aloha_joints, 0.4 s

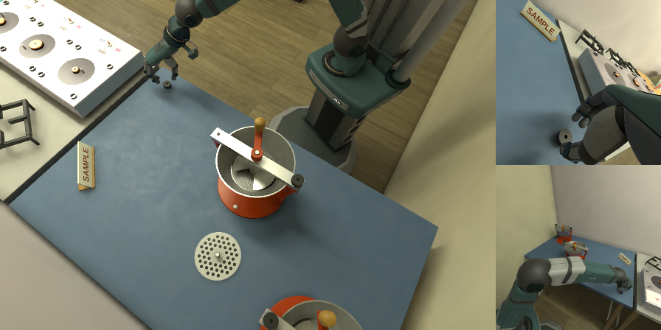R joints 23 26 92 26 0, 643 -230 46, 0 0 -100, 92 -39 0, 36, tips 15 21 124, 21 72 125, 4 72 125. Torso joints 474. Camera 799 433 741, -26 -34 -90, -83 56 3
[0.400, 0.453, 1.600, 0.445, 0.004, 0.38, 0.015, 0.021, 0.124, 0.021, 0.072, 0.125, 0.004, 0.072, 0.125, 0.474]

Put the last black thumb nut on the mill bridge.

[0.400, 0.482, 1.628, 0.388, 0.004, 0.38, 0.015, 0.021, 0.124, 0.021, 0.072, 0.125, 0.004, 0.073, 0.125, 0.474]
